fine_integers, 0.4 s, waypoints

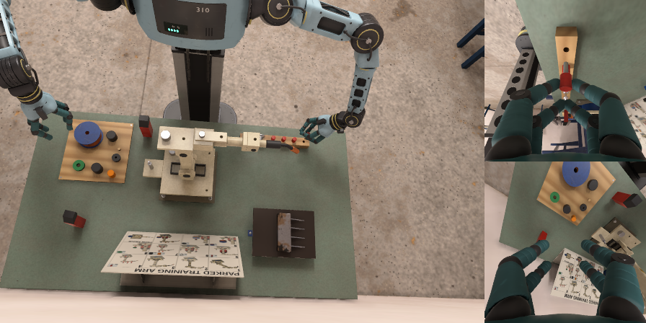R 391 -377 353, 21 15 -97, -57 82 0, 45, tips 19 -31 131, 19 30 131, -19 30 131, -19 -30 131. L 223 459 109, 0 -57 -82, 100 0 0, 12, tips 19 15 130, 19 -13 130, -19 -6 130, -19 5 130. Base. Camera 797 96 1325, -33 9 -94, -5 99 11
39107,-37748,35254,-8712,27569,1127,4506,1858,-3078,13133,1857,3048,13068,-1857,3048,13068,-1857,-3046,13118,22258,45946,10858,18751,18766,-5870,1195,1851,1479,12991,1857,-1336,13020,-1857,-580,13047,-1857,451,13049,0,0,0

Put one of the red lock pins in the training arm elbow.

39048,-37793,35264,-8708,27561,1138,4513,1858,-3022,13060,1857,3085,13073,-1857,3086,13072,-1857,-3108,13073,23270,36310,22307,18737,18756,-5889,55,1851,254,12519,1857,614,12083,-1857,1506,11870,-1857,-1674,11791,-2,-9,-2
